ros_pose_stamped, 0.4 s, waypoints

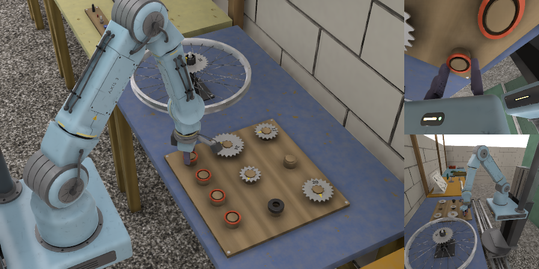R 434 102 845, 0 0 -100, -65 -76 0, 42. Base. Camera -16 -909 1949, 33 66 -67, 89 -45 -1
pose: {position: {x: 0.4339, y: 0.1017, z: 0.8451}, orientation: {x: 0.938, y: -0.347, z: -0.001, w: 0.000}}
gripper: {position: 0.0422}
base: {forward: 0.0000, left: 0.0000, turn_left: 0.000}

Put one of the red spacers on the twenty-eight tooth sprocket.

pose: {position: {x: 0.4357, y: 0.1054, z: 0.8602}, orientation: {x: 0.938, y: -0.347, z: -0.001, w: 0.000}}
gripper: {position: 0.0329}
base: {forward: 0.0000, left: 0.0001, turn_left: 0.000}
